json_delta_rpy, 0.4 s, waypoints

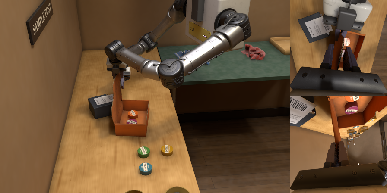R 498 -100 175, 36 72 -59, -90 44 0, 6. L 516 -70 261, -15 -31 -94, -90 44 0, 26. Base. Camera 936 1308 985, -33 -79 -51, -92 39 -2

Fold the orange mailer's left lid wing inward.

{"right": {"position": {"x": 0.5, "y": 0.3, "z": 0.3}, "rotation": {"roll": 0.0, "pitch": -0.1, "yaw": 0.0}, "grip": 0.00}, "left": {"position": {"x": 37.3, "y": 46.1, "z": 58.5}, "rotation": {"roll": -1.5, "pitch": 2.1, "yaw": 4.3}, "grip": 0.00}, "base": {"forward": -0.1, "left": 0.0, "turn_left": 0.0}}
